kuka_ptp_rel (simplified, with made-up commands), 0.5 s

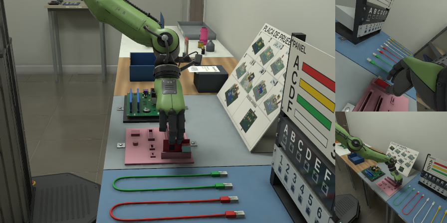R joints 25 39 26 -52 83, 385 -657 869, 2 2 -100, -19 -98 -3, 15, tips 15 32 125, 24 62 125, 6 62 125, -10 41 66. Torso joints 893. Base. Camera 155 -1428 1273, 24 89 -39, 97 -26 2

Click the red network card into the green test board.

PTP_REL {A1 0.14, A2 -0.01, A3 -0.26, A4 0.16, A5 -0.08}
GRIP(14.7)
SET_torso({t1 -8.4})
